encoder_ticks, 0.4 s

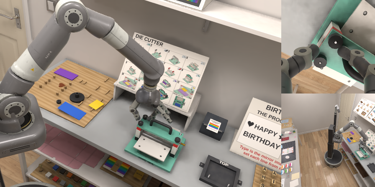R joints -6 32 -18 99 -4 59 -9, 613 -76 145, 1 0 -100, 91 -41 0, 31, tips 0 -27 176, 30 124 158, 0 27 178, -30 125 157. Torso joints 793. Camera 45 -854 1011, 45 66 -60, 88 -46 15
1978,2407,1842,3178,2006,2723,1945,31,0,-27,176,30,124,158,0,27,178,-30,125,157,793

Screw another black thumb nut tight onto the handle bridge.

1978,2447,1846,3112,1998,2759,1946,29,0,-27,176,30,125,158,0,25,178,-30,125,157,793
